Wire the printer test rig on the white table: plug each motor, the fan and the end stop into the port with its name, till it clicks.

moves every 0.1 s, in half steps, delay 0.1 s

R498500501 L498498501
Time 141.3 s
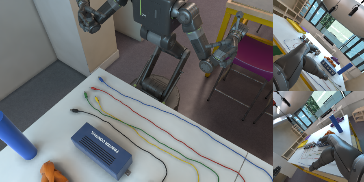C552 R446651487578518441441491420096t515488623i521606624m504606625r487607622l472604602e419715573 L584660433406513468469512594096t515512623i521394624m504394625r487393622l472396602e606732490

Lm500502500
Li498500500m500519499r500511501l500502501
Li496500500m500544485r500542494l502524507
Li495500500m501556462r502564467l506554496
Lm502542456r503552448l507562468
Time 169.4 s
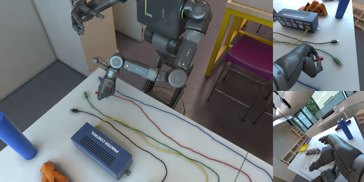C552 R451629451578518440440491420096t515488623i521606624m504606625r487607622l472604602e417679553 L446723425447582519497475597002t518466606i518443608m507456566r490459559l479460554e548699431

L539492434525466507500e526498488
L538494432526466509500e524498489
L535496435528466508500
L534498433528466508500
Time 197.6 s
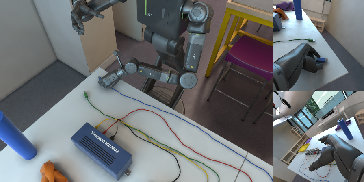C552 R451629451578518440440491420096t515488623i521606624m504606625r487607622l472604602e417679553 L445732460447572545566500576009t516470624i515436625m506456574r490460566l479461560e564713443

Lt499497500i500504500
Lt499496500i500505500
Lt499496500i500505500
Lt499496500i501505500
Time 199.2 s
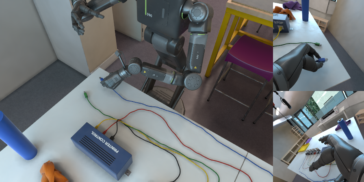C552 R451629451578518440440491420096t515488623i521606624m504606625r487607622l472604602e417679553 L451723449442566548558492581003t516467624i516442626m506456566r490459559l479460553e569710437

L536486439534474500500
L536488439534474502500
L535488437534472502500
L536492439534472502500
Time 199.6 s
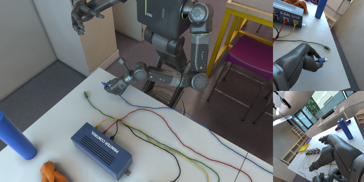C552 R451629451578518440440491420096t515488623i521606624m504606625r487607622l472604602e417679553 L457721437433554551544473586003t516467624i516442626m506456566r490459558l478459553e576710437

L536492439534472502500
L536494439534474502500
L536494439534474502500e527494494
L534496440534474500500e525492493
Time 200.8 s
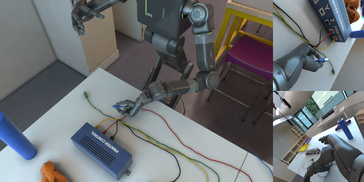C552 R451629450578518440440491420096t515488623i521606624m504606625r487607622l472604602e417679553 L474719400407520532503419559003t516467624i516442626m506456566r490459558l478459553e587708436

L530502441534474500500
L530502439534472500500
L528502439534472502500
L526506440534472502500e494492487
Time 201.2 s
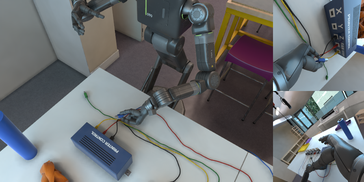C552 R451629450578518440440491420096t515488623i521606624m504606625r487607622l472604602e417679553 L480719387403514518494408539003t516467624i516442626m506456566r490459558l478459553e587708435

L524506441534474502500
L523506437534472500500
L519510438534472500500
L513512438534472500500
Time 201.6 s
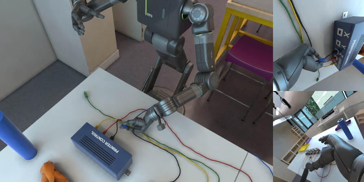C552 R451629450578518440440491420096t515488623i521606624m504606625r487607622l472604602e417679553 L484721374401510503490402515003t516467624i516442626m506456566r490459558l478459553e584706432

L506514444532476501500
L497512449528478502500t500493498i501507498r500499500
L492510461520482502500
L490506474513488500500
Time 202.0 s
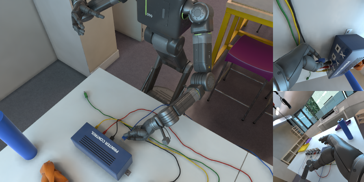C552 R451629450578518440440491420096t515488623i521606624m504606625r487607622l472604602e417679553 L484724363401510490491401495003t516467624i516442626m506456565r490459558l478459553e577703429

L492502488506494500500
L496498495
hold
hold
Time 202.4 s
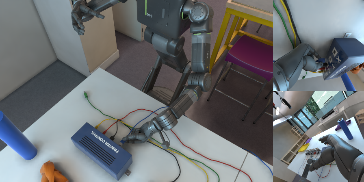C552 R451629450578518440440491420096t515488623i521606624m504606625r487607622l472604602e417679553 L483725361401510488491401492003t516467624i516442626m506456565r490458558l478459553e575703428

hold
hold
hold
L499498502
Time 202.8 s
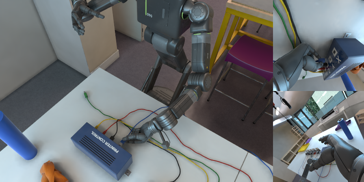C552 R451629450578518440440491420096t515488623i521606624m504606625r487607622l472604602e417679553 L483725361401510488491401492003t516467624i516442626m506456565r490458558l478459553e575703428

hold
hold
hold
hold
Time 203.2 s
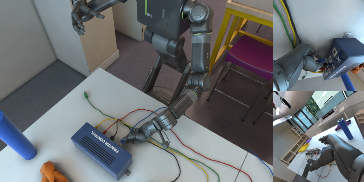C552 R451629450578518440440491420096t515488623i521606624m504606625r487607622l472604602e417679553 L482725361401510488491401492003t516467624i516442626m506456565r490458558l478459553e575703428

hold
hold
hold
hold
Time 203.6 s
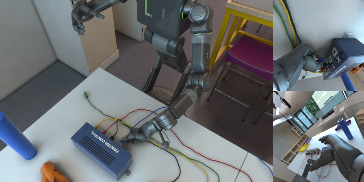C552 R451629450578518440440491420096t515488623i521606624m504606625r487607622l472604602e417679553 L482725361401510488491401492003t516467624i516442626m506456565r490458558l478459553e575703428

hold
hold
hold
hold
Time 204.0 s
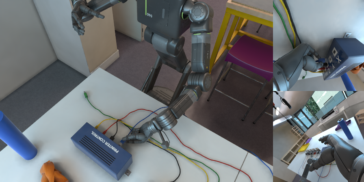C552 R451629450578518440440491420096t515488623i521606624m504606625r487607622l472604602e417679553 L482725361401510488491401492003t516467624i516442626m506456565r490458558l478459553e575703428

hold
L499498498504500499500
L498498494505500496500
L493496492
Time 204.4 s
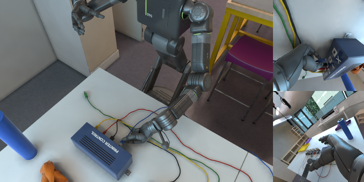C552 R451629450578518440440491420096t515488623i521606624m504606625r487607622l472604602e417679553 L482725361401511488490401490003t516467624i516442626m506456565r490458558l478459553e574702427

L493498492
L494498493
L496498493
L496496495
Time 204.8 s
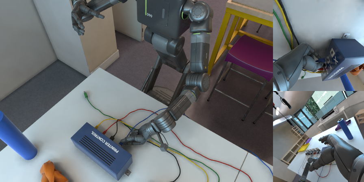C552 R451629450578518440440491420096t515488623i521606624m504606625r487607622l472604602e417679553 L481725359401512488489401490003t516467624i516442626m506456565r490458558l478459553e572700426

L496496495
L497496497
L497496497
hold
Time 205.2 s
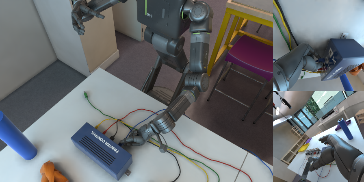C552 R451629450578518440440491420096t515488623i521606624m504606625r487607622l472604602e417679553 L480725358401512488489401490003t515467624i516442626m506456565r490458558l478459553e571700425

Lt500492498
Lt500491498i501509497m500499499r500499499l500499499
Lt501490497i502510496m500499498r500499498
L500498500t501488497i502512496l500499498
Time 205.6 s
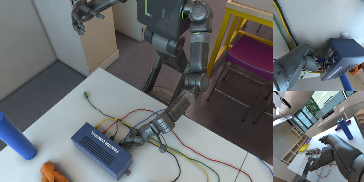C552 R451629450578518440440491420096t515488623i521606624m504606625r487607622l472604602e417679553 L480725358401512488489401490003t515466624i516442626m506455565r490458558l478459553e570699425

L498498499t502480493i503520492l500500499
L497496497t504471488i506529486
L495494497t504470487i506530485
L494492495
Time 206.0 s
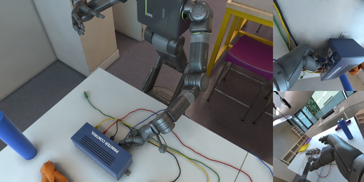C552 R451629450578518440440491420096t515488623i521606624m504606625r487607622l472604602e417679553 L480725358401512488489401490001t514464624i516442625m506455564r490458557l478459552e570699425

L494490493i506530485m500500499r500499499
L494488493i506531485
L494488493
L491486492
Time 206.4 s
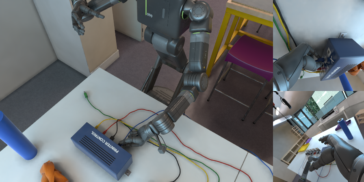C552 R451629450578518440440491420096t515488623i521606624m504606625r487607622l472604602e417679553 L479724357401512488489401489000t514463624i516441626m507455563r490457556l478459551e569698424

L491486490
L488486489t505472487i507533484l501499499
L488486487
L486484488
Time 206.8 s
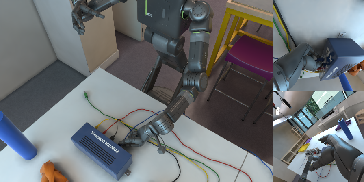C552 R452628451578518440440491420096t515488623i521606624m504606625r487607622l472604602e417679553 L479724356402513489488401489000t512461623i515439626m507455563r490457556l478458551e568697424

L486484488
L486482488
L486482488
Li507536482
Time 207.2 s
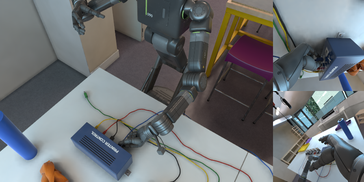C552 R452628451578518440440491420096t515488623i521606624m504606625r487607622l472604602e417679553 L478724355402513489488401489000t511459622i515438627m507455563r490457556l478458551e567696423

L486484489
hold
hold
hold
